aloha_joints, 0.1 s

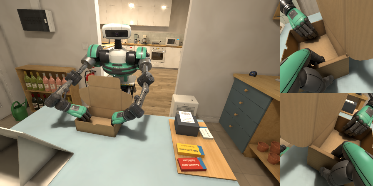R joints 67 17 -44 47 91 -100 -64, 528 -100 829, -40 5 -92, -5 100 8, 2, tips 19 41 122, 16 59 125, 4 58 124, -12 56 121, -27 55 109. L joints 75 12 -46 27 89 -103 -75, 550 132 830, -41 -3 -91, 5 100 -6, 4, tips 19 -38 123, 23 -56 125, 5 -58 123, -13 -58 120, -27 -58 109. Torso joints 221. Base. Camera 1177 302 1341, -90 -8 -43, -11 99 4
[1.313, 0.215, -0.799, 0.473, 1.556, -1.792, -1.308, 0.04, 0.019, -0.038, 0.123, 0.023, -0.056, 0.125, 0.005, -0.058, 0.123, -0.013, -0.058, 0.120, -0.027, -0.058, 0.109, 1.168, 0.294, -0.764, 0.813, 1.584, -1.744, -1.126, 0.02, 0.019, 0.041, 0.122, 0.016, 0.059, 0.125, 0.004, 0.058, 0.124, -0.012, 0.056, 0.121, -0.027, 0.055, 0.109, 0.221, 0.000, 0.000, 0.000]

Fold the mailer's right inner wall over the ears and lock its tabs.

[1.320, 0.199, -0.806, 0.428, 1.546, -1.780, -1.333, 0.00, 0.020, -0.070, 0.107, 0.020, -0.039, 0.117, 0.004, -0.056, 0.122, -0.012, -0.057, 0.120, -0.027, -0.058, 0.109, 1.184, 0.275, -0.771, 0.766, 1.579, -1.746, -1.143, 0.00, 0.020, 0.070, 0.106, 0.019, 0.038, 0.117, 0.005, 0.053, 0.122, -0.012, 0.052, 0.119, -0.027, 0.055, 0.109, 0.219, 0.000, 0.000, 0.000]
